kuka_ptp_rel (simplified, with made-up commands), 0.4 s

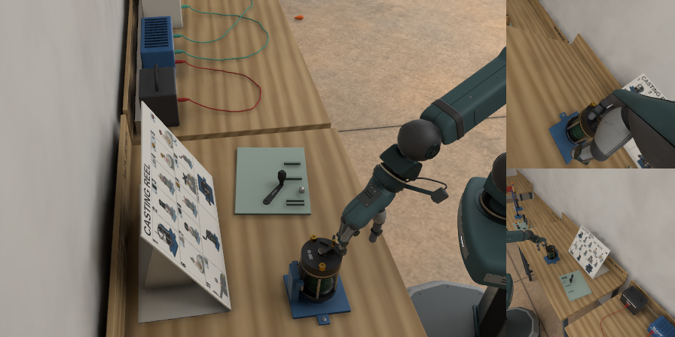R joints -41 -3 116 29 0, 410 321 163, 0 0 -100, 76 65 0, 38, tips 15 9 125, 15 79 125, 6 44 75. Torso joints 476. Base. Camera 457 1038 969, 17 -73 -66, -97 -22 0

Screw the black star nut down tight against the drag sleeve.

PTP_REL {A1 1.93, A2 4.04, A3 -4.60, A4 0.81, A5 -0.12}
GRIP(40.5)
SET_index({index_x 0.2, index_y 4.0, index_z -0.3})
